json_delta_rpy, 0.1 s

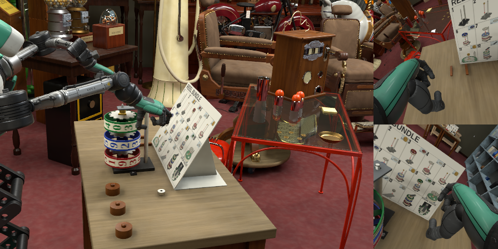R 608 -269 208, 13 14 -98, 99 0 13, 29, tips 16 17 107, 16 78 108, 6 44 74, -10 40 66, -21 39 60. L 502 127 211, 8 -15 -99, -90 -43 0, 18, tips 17 -23 107, 17 -70 108, 6 -43 74, -10 -41 66, -21 -39 59. Base. Camera 308 -1595 736, 28 89 -35, 96 -28 5

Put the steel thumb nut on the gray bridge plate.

{"right": {"position": {"x": 1.3, "y": -6.3, "z": -13.8}, "rotation": {"roll": -0.9, "pitch": 0.2, "yaw": 4.1}}, "left": {"grip": 0.20}}
